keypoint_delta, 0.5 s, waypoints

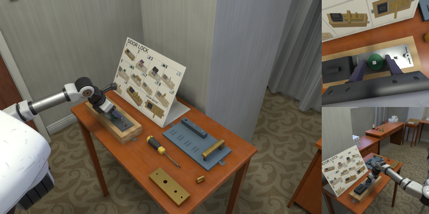R -240 792 888, 35 89 31, 66 0 -75, 57. Base. Camera 865, -2 65 76, 100 4 0

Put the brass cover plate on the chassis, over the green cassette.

R516450482500501499490506491 B500500500
